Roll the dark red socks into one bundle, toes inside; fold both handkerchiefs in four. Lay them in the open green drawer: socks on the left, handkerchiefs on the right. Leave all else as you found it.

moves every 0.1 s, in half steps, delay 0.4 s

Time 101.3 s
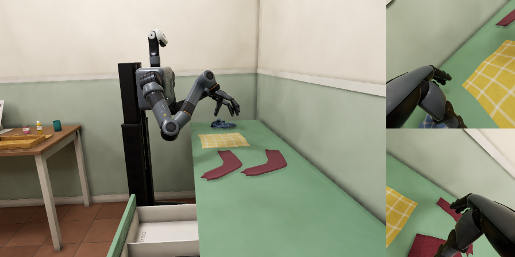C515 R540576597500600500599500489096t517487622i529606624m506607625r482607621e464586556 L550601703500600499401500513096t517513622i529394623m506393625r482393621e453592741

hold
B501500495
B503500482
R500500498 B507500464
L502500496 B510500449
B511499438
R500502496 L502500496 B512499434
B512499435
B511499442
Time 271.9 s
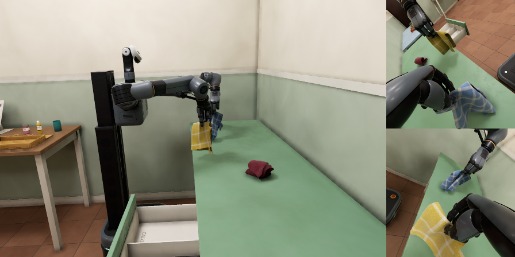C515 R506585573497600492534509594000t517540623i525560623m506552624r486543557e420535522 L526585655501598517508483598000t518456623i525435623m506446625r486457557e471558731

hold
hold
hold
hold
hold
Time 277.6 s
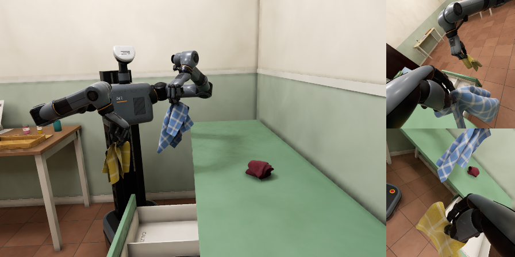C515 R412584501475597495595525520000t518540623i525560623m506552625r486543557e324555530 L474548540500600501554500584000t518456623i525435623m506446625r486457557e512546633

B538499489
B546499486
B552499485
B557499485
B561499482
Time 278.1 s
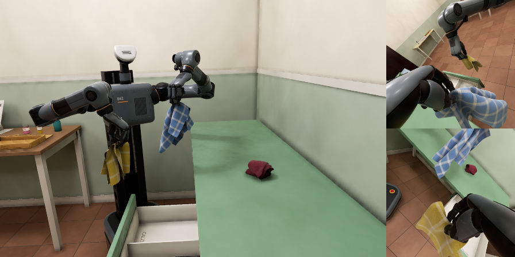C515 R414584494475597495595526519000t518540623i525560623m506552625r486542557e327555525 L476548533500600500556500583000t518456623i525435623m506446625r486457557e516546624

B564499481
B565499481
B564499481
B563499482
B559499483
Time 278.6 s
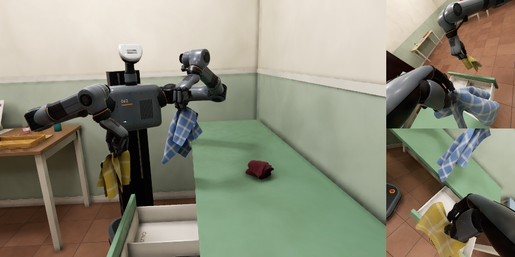C515 R420584467475597497596526513000t518540623i525560623m506552625r486543557e335555503 L485548502499600500561500579000t518456623i525435623m506446625r486457557e530546591

B555499484
B549499486
B543499488
B535499491
B525500494
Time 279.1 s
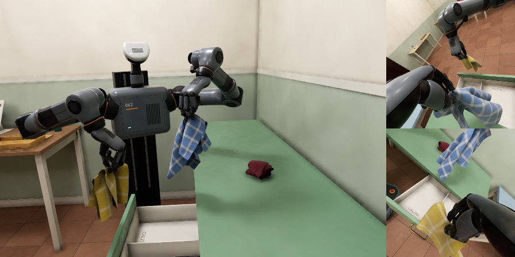C515 R425584435474597499596526506000t518540623i525560623m506552625r486543557e343555477 L492548465499600501566500575000t518456623i525435623m506446625r486457557e543546551

B516500497
B507500498
hold
hold
hold
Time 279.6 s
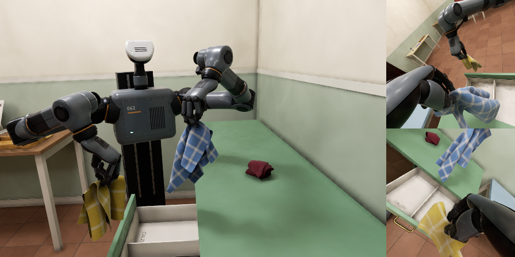C515 R427585414474597500597526502000t518540623i525560623m506552625r486543557e346555461 L496548441499600501570500572000t518455622i525435623m506446625r486457557e550546525

hold
hold
hold
hold
hold
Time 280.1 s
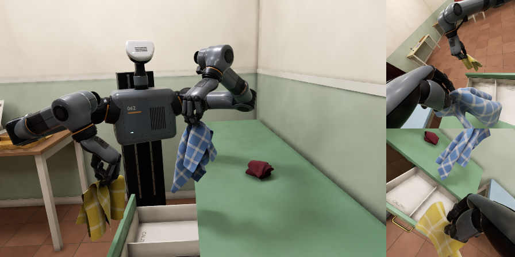C515 R427584414474597500597526501000t518540623i525560623m506552625r486543557e347555460 L496548441500600500570500572000t518455622i525435623m506446625r486457557e551546523

hold
hold
hold
hold
hold
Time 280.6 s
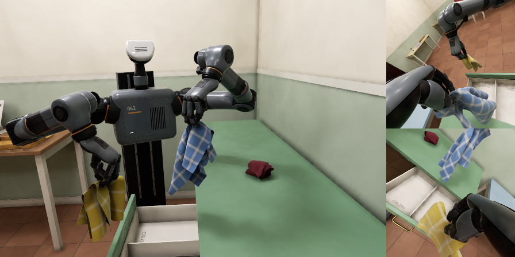C515 R427584413474597500597526501000t518540623i525560623m506552625r486543557e347555460 L496548440500600501570500571000t518455622i525435623m506446625r486457557e551546523

hold
hold
hold
hold
hold
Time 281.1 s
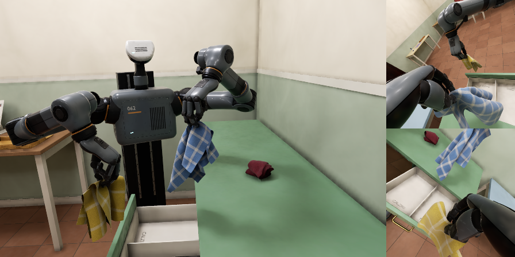C515 R427584413474597500597526501000t518540623i525560623m506552625r486543557e347555460 L496548440500600501570500571000t518455622i525435623m506446625r486457557e551546523

hold
hold
hold
hold
hold
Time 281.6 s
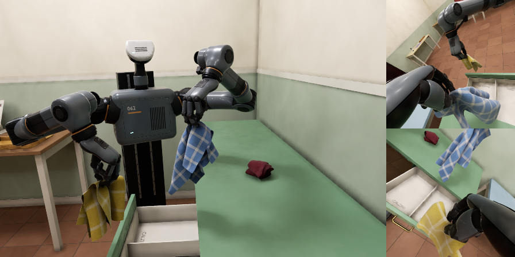C515 R427584413474597500597526501000t518540623i525560623m506552625r486543557e347555460 L496548440500600501570500571000t518455622i525435623m506446625r486457557e551546523

hold
hold
hold
hold
hold
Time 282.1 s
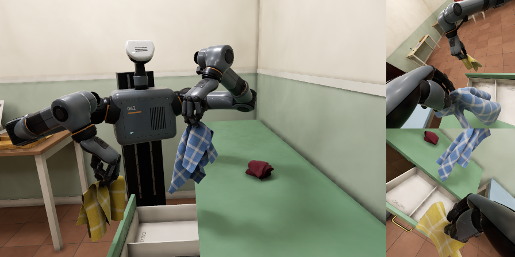C515 R427584413474597500597526501000t518540623i525560623m506552625r486543557e347555460 L496548440500600501570500571000t518455622i525435623m506446625r486457557e551546523

hold
hold
hold
hold
hold
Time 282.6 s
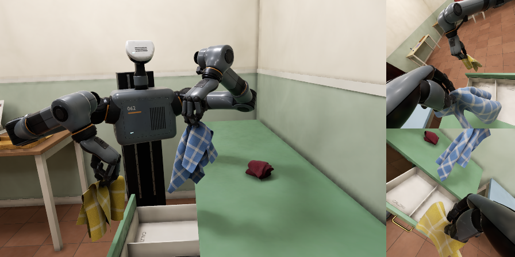C515 R427584413474597500597526501000t518540623i525560623m506552625r486543557e347555460 L496548440500600501570500571000t518455622i525435623m506446625r486457557e551546523

hold
hold
hold
hold
hold
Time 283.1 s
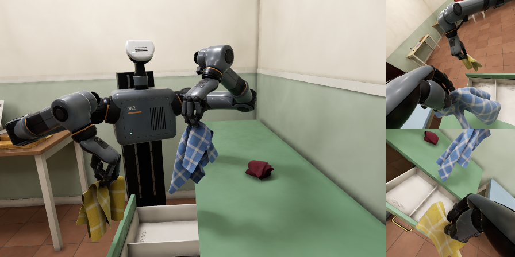C515 R427584413474597500597526501000t518540623i525560623m506552625r486543557e347555460 L496548440500600501570500571000t518455622i525435623m506446625r486457557e551546523

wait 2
R510516503
R522534504
R533550505
R539562507
R545574508
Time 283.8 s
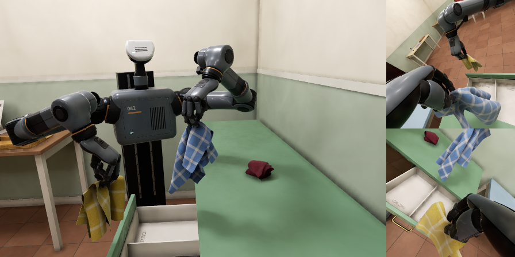C515 R427584413474597500597526501000t518540623i525560623m506552625r486542557e347555460 L496548440500600501570500571000t518455622i525435623m506446625r486457557e551546523

R547582510
R535590507500498500500
R514592503
R498592502
R492592501
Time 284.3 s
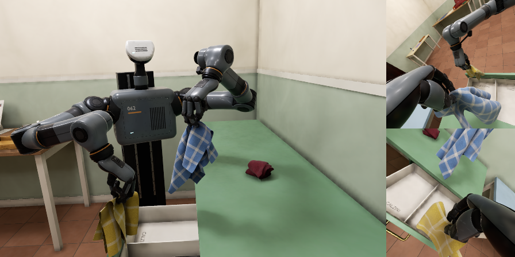C515 R438601415474597500597526501000t518540623i525560623m506552625r486542557e351562458 L496548440500600501570500571000t518455622i525435623m506446625r486457557e551546523

R498588500498500500500
R506578500498500502500
R522568500498500506500
R536562501499500508500
R548556502499500508500
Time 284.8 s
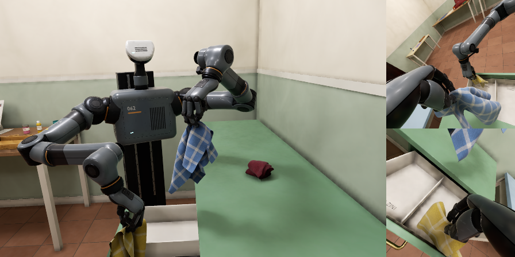C515 R440627416474596500596526503000t518540623i525560623m506552625r486542557e354573460 L495548440500600501570500571000t518455622i525435623m506446625r486457557e551546523

R556552501499500508500
R560548501501500508500
R562546501500500506500
R560544501498500504500
R556544503498500502500
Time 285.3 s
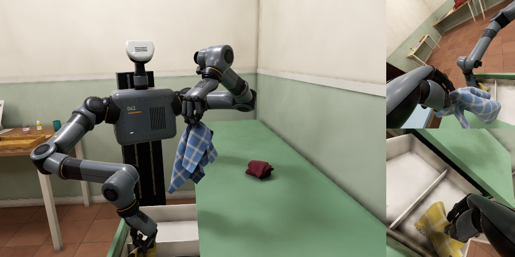C515 R448645417467595499595533502000t518541623i525560623m506552625r486542557e363581459 L496548440500600501570500571000t518455622i525435623m506446625r486457557e551546523

R552544502
R544548502
R538548501
R532546501500502496500
R524540500
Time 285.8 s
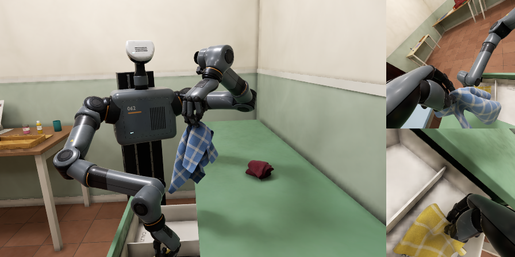C515 R464658417463593499593537503000t518541623i525560623m506552625r486542557e383586457 L496548440500600501570500571000t518455622i525435623m506446625r486457557e551546523

R516534501500500494500
R508520501t500503498i500501500m500499498r500499502
Rt499493500i500505501m500509500r500498506
Rt499486501i501508501m500515500r500498507
Rt499485502m500515501r500499506
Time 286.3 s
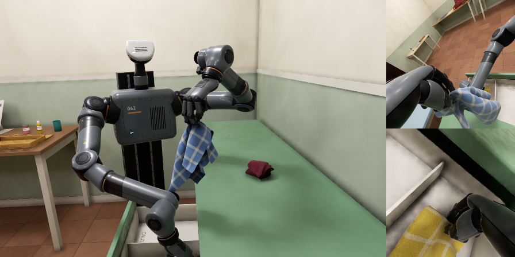C515 R473670417464593500593536502000t518541623i525560623m506552625r486542557e397590461 L496548440500600501570500571000t518455622i525435623m506446625r486457557e551546523

Rr500500505
Rt500496500m500503500
hold
hold
hold
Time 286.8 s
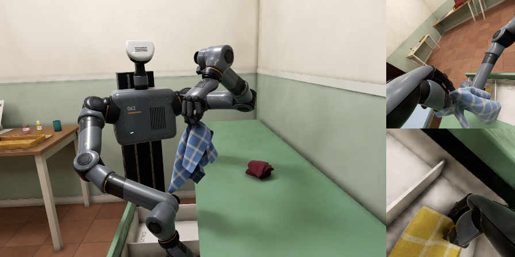C515 R474671417466594499594534502023t517528624i525567624m506567625r487540564e398591461 L496548440500600501570500571000t518455622i525435623m506446625r486457557e551546523

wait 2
R500480500e489488491
R500458500t500497500i500503500m500503500
R496438500
R494426500500500498500
R486414501500500494500
R476406502501500492500
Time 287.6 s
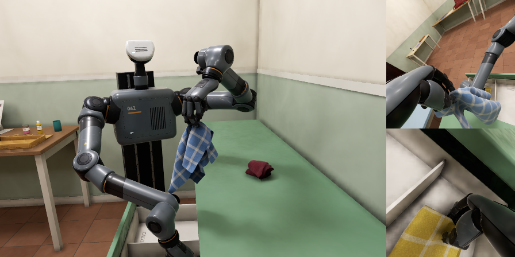C515 R474670417466594499594534502026t517525623i525568624m506568624r487540567e397590461 L496548440499600501570500571000t518455622i525435623m506446625r486457557e551546523

R470402502501500490500
R468400503501500490500
R466402503501500490500e443468493
R466402503501500488500e447464492
R462402501501500490500
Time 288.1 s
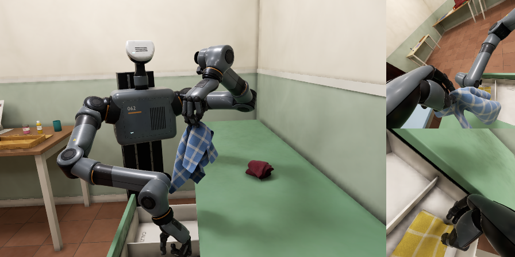C515 R471649417470595499595530502032t517523623i526571624m506571625r487540567e385585456 L496548440499600501570500571000t518455622i525435623m506446625r486457557e551546523

R456406500501500490500
R448410496
R439416495502500496500
R435420493
R435426493502500498500
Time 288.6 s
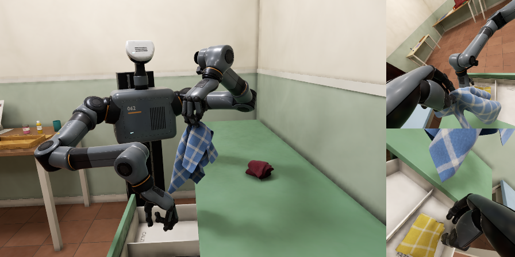C515 R462622418480598499598520502032t517523623i526571624m506571625r487540567e369576455 L496548440499600501570500571000t518455622i525435623m506446625r486457557e551546523

R441436493
R449446494
R463460495502498500500
R476472496
R488486497
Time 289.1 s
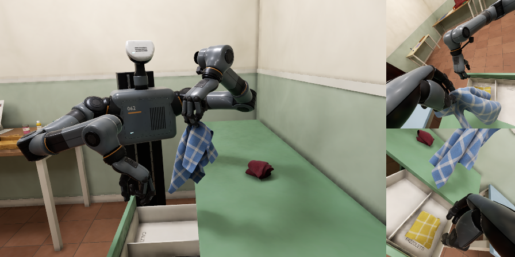C515 R447599416485599499599515502032t517523623i526571624m506571625r487540567e355567457 L496548440499600501570500571000t518455622i525435623m506446625r486457557e551546523

R496496498
hold
hold
hold
hold
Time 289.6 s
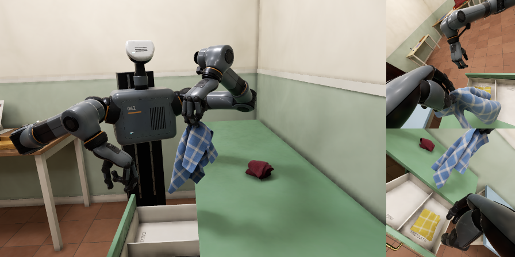C515 R438589415486599500599514503032t517523623i526571624m506571625r487540567e350563459 L496548440499600501570500571000t518455622i525435623m506446625r486457557e551546523

hold
R502500500
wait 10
B496500503
B488500508
B476500515
B465499523
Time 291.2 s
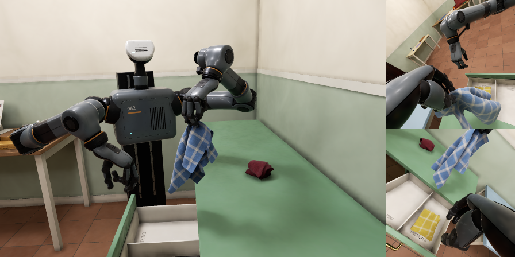C515 R438589415486599500599514502032t517523623i526571624m506571625r487540567e350563459 L496548440500600501570500571000t518455622i525435623m506446625r486457557e551546523

R499494510 L499494512 B456499530
B448498534
B442498536
B438498539
R498498502 B435498540
